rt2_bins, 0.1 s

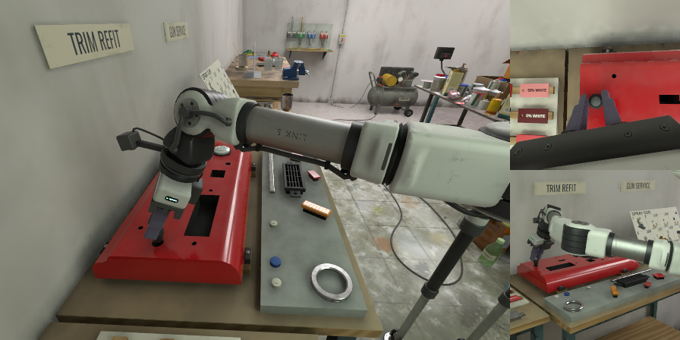R 948 165 961, 44 11 -89, 25 -97 0, 23. Base. Camera 752 481 1275, 6 -86 -51, -100 -8 3

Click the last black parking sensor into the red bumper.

0 129 128 127 128 128 128 255 128 128 128
